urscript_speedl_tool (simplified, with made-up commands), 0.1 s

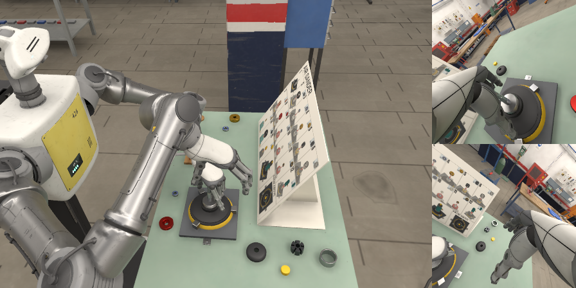R -16 594 542, 0 100 0, 99 0 -13, 104, tips 9 -10 133, 25 112 135, 7 113 135, -11 113 131. L -56 829 686, 0 100 -1, -67 1 74, 73, tips 9 10 133, 17 -110 135, 7 -48 81, -11 -44 72. Base. Camera 910, -3 66 75, 100 4 0

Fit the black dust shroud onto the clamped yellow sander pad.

right: speedl(in_tool([0.000, 0.000, 0.000, 0.00, 0.00, 0.00]), a=5)
right: rq_move(0)
right: set_thumb([0.000, 0.000, 0.000])
right: set_index([0.000, 0.000, 0.000])
right: set_middle([0.000, 0.000, 0.000])
right: set_ring([0.000, 0.000, 0.000])
left: speedl(in_tool([0.004, -0.001, -0.046, 0.00, 0.00, 0.00]), a=5)
left: rq_move(87)
left: set_thumb([0.011, -0.050, 0.008])
left: set_index([0.002, 0.050, 0.011])
left: set_middle([0.000, 0.001, 0.016])
left: set_ring([0.000, 0.000, 0.000])
set_base([0.000, 0.000, 0.00])
